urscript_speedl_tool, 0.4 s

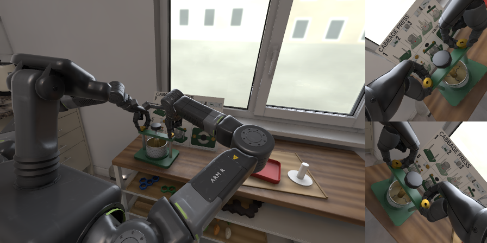R -45 386 674, 0 100 0, -3 0 100, 19, tips 17 30 124, 24 64 125, 6 66 125, -10 40 60, -21 40 54. L -189 386 736, 1 100 0, -65 0 -76, 21, tips 14 -28 124, 24 -65 125, 6 -64 125, -10 -40 58, -21 -40 53. Base. Camera 539, 1 43 90, 100 -3 0

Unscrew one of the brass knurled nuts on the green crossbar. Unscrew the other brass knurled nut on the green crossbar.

speedl(in_tool([0.002, -0.001, 0.001, 0.01, -0.01, -1.15]), a=5) # right
rq_move(238) # right
set_thumb([-0.008, -0.044, 0.020]) # right
set_index([0.002, 0.023, 0.008]) # right
set_middle([0.001, 0.022, 0.011]) # right
set_ring([0.000, 0.003, -0.006]) # right
set_little([0.000, 0.001, -0.003]) # right
speedl(in_tool([0.000, 0.000, 0.000, -0.01, -0.01, -1.14]), a=5) # left
rq_move(236) # left
set_thumb([0.002, 0.013, 0.006]) # left
set_index([0.000, -0.006, 0.002]) # left
set_middle([0.000, -0.007, 0.003]) # left
set_ring([0.000, -0.003, -0.005]) # left
set_little([-0.002, -0.005, -0.004]) # left
set_base([0.000, 0.000, 0.000])
